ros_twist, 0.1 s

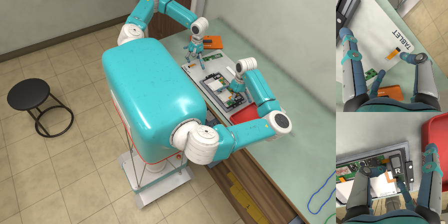R 451 -64 46, 3 -6 -100, -82 -57 1, 39, tips 0 -26 123, 85 0 117, 0 26 123, -85 0 117. L 398 251 65, 0 0 -100, -100 -5 0, 49, tips 0 31 123, 92 0 112, 0 -31 123, -94 0 110. Base. Camera -171 -426 889, 27 44 -85, 88 -48 3

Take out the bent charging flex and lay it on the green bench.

right_twist: {linear: {x: 0.000, y: 0.000, z: 0.010}, angular: {x: 0.00, y: 0.00, z: 0.00}}
right_gripper: {position: 0.024}
right_thumb: {thumb_x: 0.000, thumb_y: 0.000, thumb_z: 0.000}
right_index: {index_x: -0.022, index_y: 0.000, index_z: 0.008}
right_middle: {middle_x: 0.000, middle_y: 0.000, middle_z: 0.000}
right_ring: {ring_x: 0.010, ring_y: 0.000, ring_z: 0.003}
left_twist: {linear: {x: 0.000, y: 0.000, z: 0.000}, angular: {x: 0.00, y: 0.00, z: 0.00}}
left_gripper: {position: 0.049}
left_thumb: {thumb_x: 0.000, thumb_y: 0.000, thumb_z: 0.000}
left_index: {index_x: 0.000, index_y: 0.000, index_z: 0.000}
left_middle: {middle_x: 0.000, middle_y: 0.000, middle_z: 0.000}
left_ring: {ring_x: 0.000, ring_y: 0.000, ring_z: 0.000}
cmd_vel: {linear: {x: 0.000, y: 0.000}, angular: {z: 0.00}}
